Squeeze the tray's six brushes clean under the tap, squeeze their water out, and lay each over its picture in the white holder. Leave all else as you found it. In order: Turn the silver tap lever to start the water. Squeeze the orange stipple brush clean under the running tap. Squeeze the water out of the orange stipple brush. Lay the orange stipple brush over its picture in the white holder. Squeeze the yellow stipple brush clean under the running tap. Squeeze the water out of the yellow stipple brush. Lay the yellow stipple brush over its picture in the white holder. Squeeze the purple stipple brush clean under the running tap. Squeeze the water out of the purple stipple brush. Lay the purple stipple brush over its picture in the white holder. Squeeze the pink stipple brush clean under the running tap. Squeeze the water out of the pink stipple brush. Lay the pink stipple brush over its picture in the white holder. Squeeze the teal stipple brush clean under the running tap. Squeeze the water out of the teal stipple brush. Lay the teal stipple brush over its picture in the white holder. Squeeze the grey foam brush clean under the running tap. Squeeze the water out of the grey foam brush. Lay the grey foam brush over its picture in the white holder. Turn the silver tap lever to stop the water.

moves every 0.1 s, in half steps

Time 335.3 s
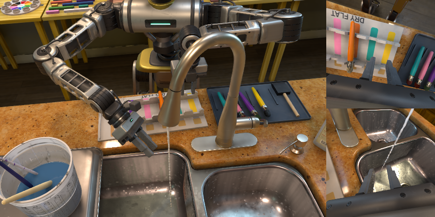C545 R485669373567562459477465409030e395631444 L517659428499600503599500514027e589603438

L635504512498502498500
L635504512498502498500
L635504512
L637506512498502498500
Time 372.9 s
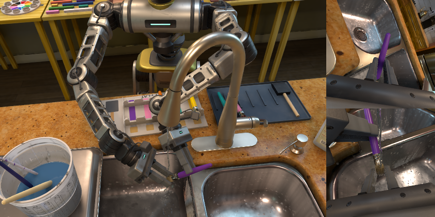C545 R497688358577559474480484403024e422646436 L513673357540552425451442434015e551612423

R500500500500500500476
hold
hold
hold
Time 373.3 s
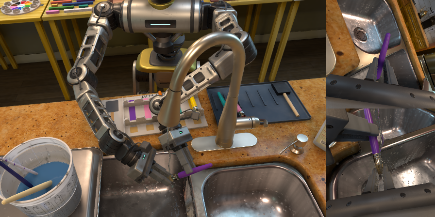C545 R497688358577559474480484403013e422646436 L513673357540552425451442434015e551612423

R500500500500500500511
hold
hold
hold
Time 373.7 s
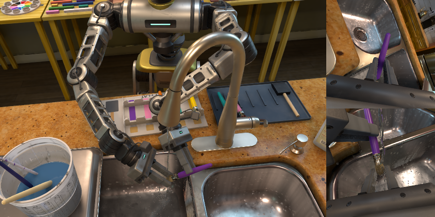C545 R497688358577559474480484403024e422646436 L513673357540552425451442434015e551612423

R500500500500500500476
hold
hold
hold
